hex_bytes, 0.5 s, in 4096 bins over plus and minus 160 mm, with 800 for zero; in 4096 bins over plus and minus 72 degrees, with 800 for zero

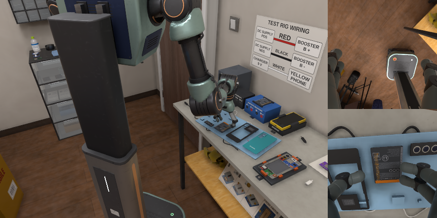R 263 730 980, 0 100 0, -57 0 82, 53, tips 0 -35 133, 12 34 133, -12 34 134. L -236 524 1421, 0 100 0, 89 0 -45, 126, tips 0 75 145, 12 -74 147, -12 -74 147. Base. Camera 775, -3 54 84, 100 6 0

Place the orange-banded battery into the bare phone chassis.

7E287783D8008017F594C800800800800800800800800800800800800800800800000800800800800800800800800800800800800
